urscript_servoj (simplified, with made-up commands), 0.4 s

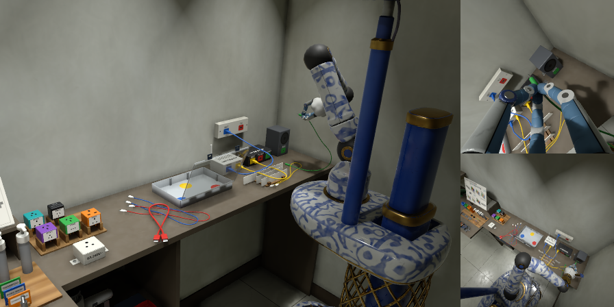R joints -13 33 -73 124 -73 -62 -133, 515 -283 1058, 82 -8 -56, -56 -22 -80, 0, tips 0 -6 148, 7 4 148, -6 4 148. Torso joints 532. Base. Camera -658 1169 1556, 71 -61 -36, -64 -77 5
servoj([-0.2343, 0.5700, -1.2789, 2.1580, -1.2760, -1.0763, -2.3227])
rq_move(255)
set_thumb([0.000, -0.006, 0.148])
set_index([0.007, 0.004, 0.148])
set_middle([-0.006, 0.004, 0.148])
set_torso([0.532])
set_base([0.000, 0.000, 0.0000])

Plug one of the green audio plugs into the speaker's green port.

servoj([-0.1409, 0.7844, -1.1479, 2.0984, -1.1970, -1.0246, -2.3260])
rq_move(254)
set_thumb([0.000, 0.000, 0.145])
set_index([-0.001, 0.000, 0.144])
set_middle([0.002, -0.001, 0.144])
set_base([0.000, 0.000, -0.0003])
